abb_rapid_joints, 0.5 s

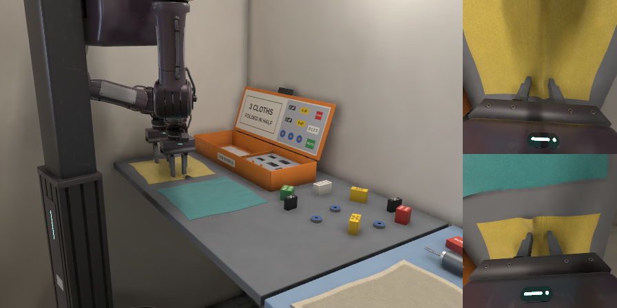R joints 0 -1 -56 77 2 -77 -23, 277 81 813, 0 0 -100, -97 23 0, 29. L joints -21 -7 5 97 17 -74 52, 315 246 813, 0 0 -100, -97 24 0, 35. Torso joints 912. Base. Camera -460 -1048 1278, 63 73 -29, 76 -65 1
T_ROB_R: MoveAbsJ [-0.2,-0.5,-56.0,76.9,2.1,-77.0,-22.9], vmax, fine, tool0;
T_ROB_R: g_MoveTo 29.1;
T_ROB_L: MoveAbsJ [-21.3,-7.3,5.3,96.7,17.2,-74.2,52.1], vmax, fine, tool0;
T_ROB_L: g_MoveTo 35.0;
Set_torso [911.7];
Set_base [0.0,0.0,0.0];

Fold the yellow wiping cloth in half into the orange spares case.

T_ROB_R: MoveAbsJ [0.0,-0.6,-56.3,76.3,2.3,-77.0,-22.8], vmax, fine, tool0;
T_ROB_R: g_MoveTo 18.8;
T_ROB_L: MoveAbsJ [-21.3,-7.4,5.5,96.3,17.0,-73.8,52.1], vmax, fine, tool0;
T_ROB_L: g_MoveTo 23.7;
Set_base [0.0,-0.2,0.0];
